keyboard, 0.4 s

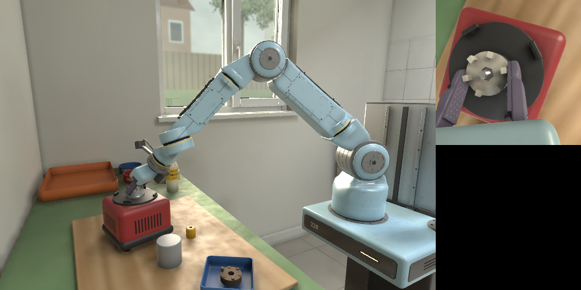R -234 265 768, -62 75 24, 36 1 93, 47. Base. Camera 1277, 0 18 98, 100 1 0

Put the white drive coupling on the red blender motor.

> z11
